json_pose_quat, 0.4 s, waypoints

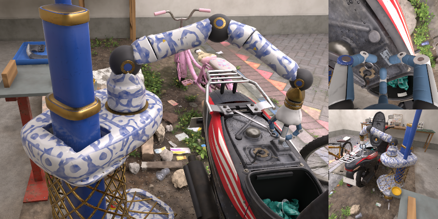R 389 -477 29, 2 7 -100, -23 -97 -7, 29, tips 0 -23 134, 19 11 132, -19 11 133. Base. Camera -672 -775 705, 68 55 -49, 64 -77 3
{"arm": {"position": [0.389, -0.477, 0.029], "rotation": [0.037, -0.993, 0.116, -0.004], "gripper": 0.029, "thumb": [0.000, -0.023, 0.134], "index": [0.019, 0.011, 0.132], "middle": [-0.019, 0.011, 0.133]}, "base": [0.000, 0.000, 0.000]}

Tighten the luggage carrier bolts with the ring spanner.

{"arm": {"position": [0.381, -0.477, 0.030], "rotation": [0.037, -0.992, 0.121, -0.004], "gripper": 0.027, "thumb": [0.000, -0.019, 0.132], "index": [0.018, 0.011, 0.133], "middle": [-0.019, 0.010, 0.133]}, "base": [0.000, 0.000, -0.001]}
